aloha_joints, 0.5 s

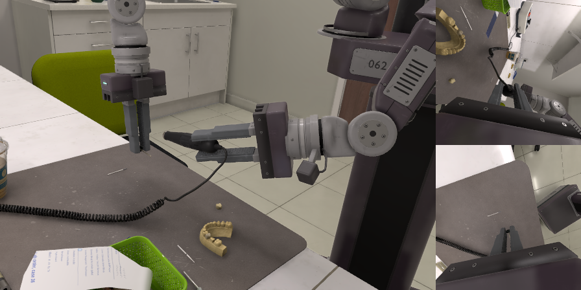R joints 46 67 66 10 50 64, 415 -502 70, 6 13 -99, -90 44 0, 11. L joints -39 83 67 132 54 -66, 458 -342 129, 21 -95 -24, 9 -23 97, 26. Torso joints 700. Camera 966 -87 393, -83 -37 -42, -44 90 7
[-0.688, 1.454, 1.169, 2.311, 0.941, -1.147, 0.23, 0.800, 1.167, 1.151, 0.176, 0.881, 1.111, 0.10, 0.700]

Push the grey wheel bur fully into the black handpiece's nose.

[-0.687, 1.454, 1.169, 2.312, 0.943, -1.146, 0.00, 0.887, 1.078, 1.233, 0.324, 0.991, 0.984, 0.00, 0.701]
